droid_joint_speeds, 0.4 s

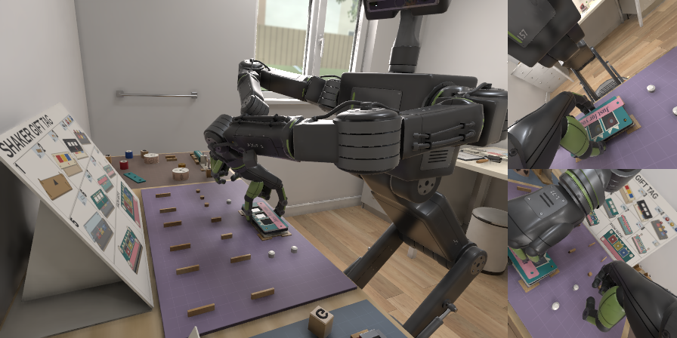R joints 109 53 -121 130 -128 54 -108, 428 -155 55, 0 -1 -100, 94 34 -1, 9, tips 17 30 107, 18 64 108, 6 43 74, -10 40 66, -21 39 60. L joints 85 9 -95 75 120 -97 -113, 390 0 26, 2 -1 -100, 100 1 2, 55, tips 15 -11 125, 24 -80 125, 6 -81 125, -10 -43 56, -22 -42 51. Torso joints 332. Base. Camera 683 568 345, -40 -86 -31, -91 40 5

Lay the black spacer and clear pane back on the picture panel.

[0.00, 0.00, 0.00, 0.00, 0.00, 0.00, 0.00, 0.91, 0.000, 0.000, 0.000, 0.000, 0.000, 0.000, 0.000, 0.000, 0.000, 0.000, 0.000, 0.000, 0.000, 0.000, 0.000, -0.01, 0.00, 0.00, 0.00, -0.01, 0.00, 0.00, 0.59, 0.000, 0.000, 0.000, 0.000, 0.000, 0.000, 0.000, 0.000, 0.000, 0.000, 0.000, 0.000, 0.000, 0.000, 0.000, 0.000, 0.000, 0.000, 0.000]
